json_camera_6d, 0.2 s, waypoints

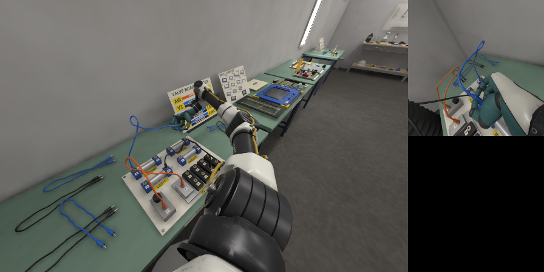R -119 -21 665, -6 95 -31, -99 -2 13, 2, tips 18 34 106, 19 57 107, 7 45 62, -10 44 56, -22 42 51. Base. Head -64 40. Camera 660, 1 -76 -65
{"arm": {"position": [-0.119, -0.021, 0.665], "rotation": [-0.112, -0.312, -0.943, -0.992, -0.022, 0.125], "gripper": 0.002, "thumb": [0.018, 0.034, 0.106], "index": [0.019, 0.057, 0.107], "middle": [0.007, 0.045, 0.062], "ring": [-0.010, 0.044, 0.056], "little": [-0.022, 0.042, 0.051]}, "base": [0.000, 0.000, 0.000], "head": [-1.125, 0.706]}

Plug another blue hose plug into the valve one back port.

{"arm": {"position": [-0.094, 0.027, 0.677], "rotation": [-0.051, -0.387, -0.921, -0.998, -0.022, 0.065], "gripper": 0.000, "thumb": [0.020, 0.052, 0.096], "index": [0.023, 0.041, 0.097], "middle": [0.007, 0.045, 0.063], "ring": [-0.011, 0.043, 0.055], "little": [-0.022, 0.042, 0.051]}, "base": [0.000, 0.000, 0.000], "head": [-1.124, 0.706]}
